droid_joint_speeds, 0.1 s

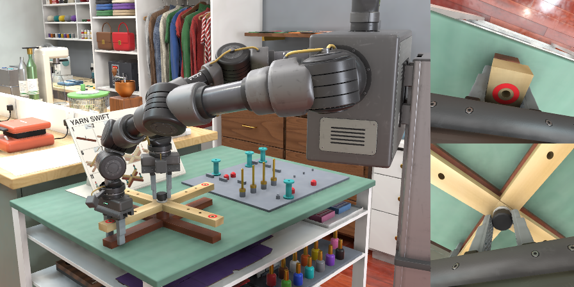R joints 91 -11 -125 50 -62 22 34, 606 -10 93, 0 0 -100, -84 -55 0, 31. L joints 81 0 -127 35 -59 23 30, 654 165 18, 0 0 -100, 96 -27 0, 36. Torso joints 830. Base. Camera -133 1239 600, 40 -88 -24, -91 -41 -1

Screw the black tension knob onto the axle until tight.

[-0.15, 0.06, 0.49, -0.11, -0.38, -0.47, 1.42, 1.00, 0.00, 0.00, 0.00, 0.00, 0.00, 0.00, 0.00, 0.77, 0.000, 0.000, 0.000, 0.00]
